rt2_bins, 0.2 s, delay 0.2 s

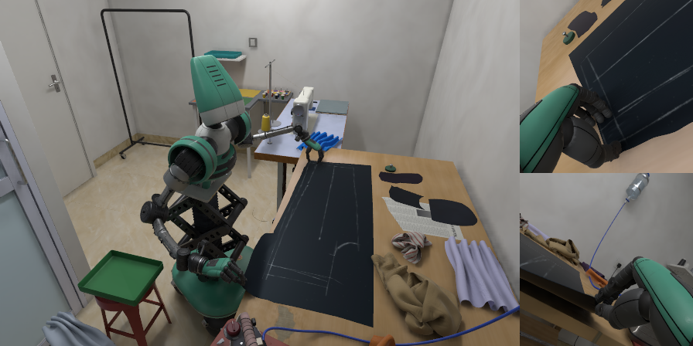R 379 -488 848, 77 -1 -64, 64 0 77, 0, tips 15 36 125, 24 48 125, 6 50 127, -10 43 56, -22 42 51. L 436 519 815, 1 0 -100, -100 -1 -1, 38, tips 15 -21 124, 21 -73 125, 4 -73 126, -13 -74 122, -28 -76 109. Base. Camera 698 -1187 1731, -29 81 -51, 94 33 -1

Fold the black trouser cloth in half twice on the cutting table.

0 128 128 128 128 128 128 255 128 128 128 128 128 128 128 128 128 128 128 128 128 128 128 127 128 128 128 128 128 155 128 128 129 128 128 128 128 128 128 128 128 128 128 128 128 128 128 128
